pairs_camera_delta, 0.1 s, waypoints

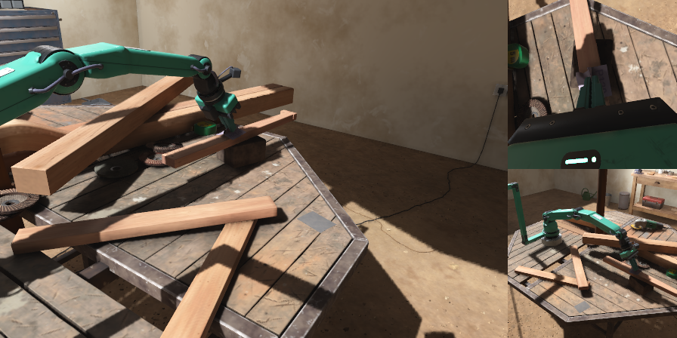R -66 -120 1083, 31 56 76, 79 29 -54, 2. Camera 469, 5 -91 -42

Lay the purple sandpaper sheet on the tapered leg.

position x=-1 y=+3 z=+2 rotation rx=-0.3 ry=+0.4 rz=+0.3 grip=-1
